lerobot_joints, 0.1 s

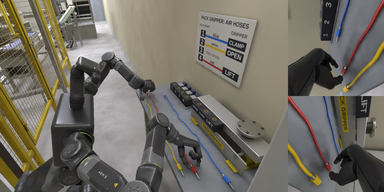R joints 121 58 -94 123 -132 104 -139, 531 -345 884, 1 -67 -74, 100 2 0, 13, tips 15 27 124, 15 66 125, 6 44 75, -10 40 66, -22 39 59. L joints 140 44 -116 122 60 -99 58, 523 287 884, -1 67 -74, -100 -1 0, 13, tips 15 -27 124, 16 -66 126, 6 -43 75, -10 -40 67, -21 -39 60. Torso joints 115. Base. Camera 265 -716 1498, 19 83 -53, 96 -26 -7
{"right_j1.pos": 121.0, "right_j2.pos": 58.1, "right_j3.pos": -94.4, "right_j4.pos": 122.5, "right_j5.pos": -132.3, "right_j6.pos": 103.6, "right_j7.pos": -139.4, "right_grip.pos": 14, "right_thumb_x.pos": 15.0, "right_thumb_y.pos": 26.8, "right_thumb_z.pos": 124.2, "right_index_x.pos": 15.2, "right_index_y.pos": 66.4, "right_index_z.pos": 125.3, "right_middle_x.pos": 6.2, "right_middle_y.pos": 43.7, "right_middle_z.pos": 74.6, "right_ring_x.pos": -10.0, "right_ring_y.pos": 40.0, "right_ring_z.pos": 65.8, "right_little_x.pos": -21.8, "right_little_y.pos": 39.2, "right_little_z.pos": 59.3, "left_j1.pos": 139.7, "left_j2.pos": 44.4, "left_j3.pos": -116.2, "left_j4.pos": 122.4, "left_j5.pos": 60.3, "left_j6.pos": -99.3, "left_j7.pos": 57.9, "left_grip.pos": 14, "left_thumb_x.pos": 15.2, "left_thumb_y.pos": -26.7, "left_thumb_z.pos": 124.4, "left_index_x.pos": 15.5, "left_index_y.pos": -66.3, "left_index_z.pos": 125.7, "left_middle_x.pos": 6.2, "left_middle_y.pos": -43.5, "left_middle_z.pos": 74.5, "left_ring_x.pos": -9.6, "left_ring_y.pos": -40.0, "left_ring_z.pos": 66.5, "left_little_x.pos": -20.7, "left_little_y.pos": -38.8, "left_little_z.pos": 59.8, "t1.pos": 114.9, "forward.pos": 0.0, "left.pos": 0.0, "turn_left.pos": 0.0}

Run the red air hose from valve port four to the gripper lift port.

{"right_j1.pos": 119.2, "right_j2.pos": 58.5, "right_j3.pos": -95.5, "right_j4.pos": 123.2, "right_j5.pos": -134.2, "right_j6.pos": 102.7, "right_j7.pos": -137.9, "right_grip.pos": 14, "right_thumb_x.pos": 14.8, "right_thumb_y.pos": 26.6, "right_thumb_z.pos": 124.0, "right_index_x.pos": 15.0, "right_index_y.pos": 66.9, "right_index_z.pos": 125.4, "right_middle_x.pos": 6.1, "right_middle_y.pos": 43.6, "right_middle_z.pos": 74.6, "right_ring_x.pos": -10.1, "right_ring_y.pos": 39.9, "right_ring_z.pos": 66.0, "right_little_x.pos": -21.5, "right_little_y.pos": 39.2, "right_little_z.pos": 59.3, "left_j1.pos": 137.6, "left_j2.pos": 44.4, "left_j3.pos": -116.9, "left_j4.pos": 123.1, "left_j5.pos": 58.3, "left_j6.pos": -99.0, "left_j7.pos": 59.8, "left_grip.pos": 14, "left_thumb_x.pos": 15.2, "left_thumb_y.pos": -26.9, "left_thumb_z.pos": 124.4, "left_index_x.pos": 15.4, "left_index_y.pos": -66.7, "left_index_z.pos": 125.7, "left_middle_x.pos": 6.1, "left_middle_y.pos": -43.3, "left_middle_z.pos": 74.1, "left_ring_x.pos": -9.7, "left_ring_y.pos": -40.0, "left_ring_z.pos": 66.6, "left_little_x.pos": -20.4, "left_little_y.pos": -38.8, "left_little_z.pos": 59.8, "t1.pos": 115.1, "forward.pos": 0.1, "left.pos": 0.2, "turn_left.pos": 0.0}
